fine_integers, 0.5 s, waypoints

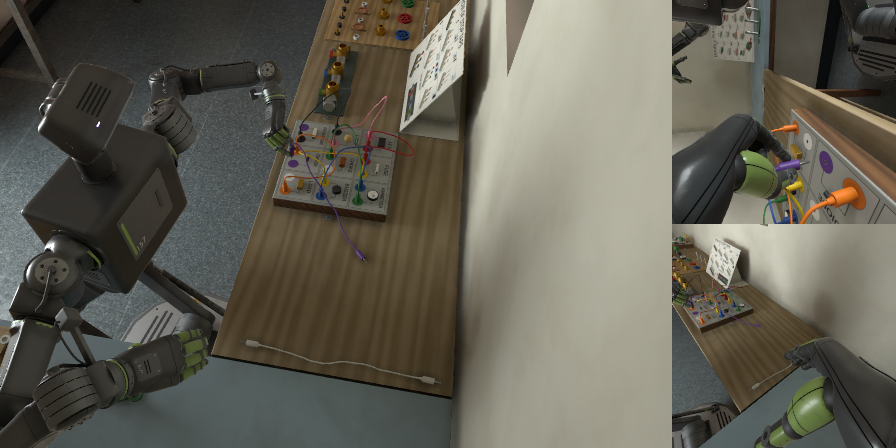R 321 -278 378, -31 38 -87, 77 64 1, 96, tips 15 -12 123, 21 106 124, 4 106 125, -13 107 122, -28 104 102. L 234 465 103, 68 -11 -73, 16 99 1, 0, tips 16 -38 124, 16 -61 126, 7 -45 63, -10 -43 56, -22 -42 51. Base. Camera 698 -531 1247, -18 56 -81, 94 33 2
32112,-27829,37841,-11278,-24083,-3072,9600,1495,-1206,12305,2111,10567,12423,396,10634,12532,-1253,10670,12162,-2815,10437,10222,23440,46549,10252,1984,23752,-713,0,1587,-3827,12439,1609,-6105,12562,676,-4474,6288,-988,-4306,5596,-2233,-4230,5056,0,0,0

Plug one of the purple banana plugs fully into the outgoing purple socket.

32065,-27898,37785,-11432,-24095,-3032,9600,1492,-1200,12307,2112,10562,12425,393,10631,12533,-1256,10666,12164,-2816,10434,10224,23241,47115,8652,2046,23394,-807,0,1690,-4536,12235,1698,-5196,12359,670,-4478,6309,-996,-4316,5591,-2133,-4130,5156,22,1,1
